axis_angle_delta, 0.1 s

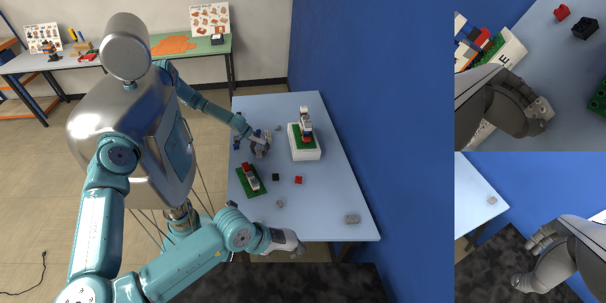R 454 -360 290, 0 0 -100, 99 15 0, 47, tips 15 16 124, 21 78 125, 4 78 125. L 421 269 21, -1 0 -100, -100 1 1, 30, tips 15 -22 124, 21 -66 126, 5 -67 125. Base. Camera 402 -613 926, -12 70 -70, 99 6 -11

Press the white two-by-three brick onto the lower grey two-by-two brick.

right gripper: 4.8; thumb: 0.0 0.0 0.0; index: 0.0 0.0 0.0
left position: 0.0 0.0 0.0; gripper: 1.1; thumb: 0.2 -2.8 -0.8; index: -0.1 1.4 -0.5; middle: 0.0 0.9 -0.3
base: 0.0 0.0 0.0
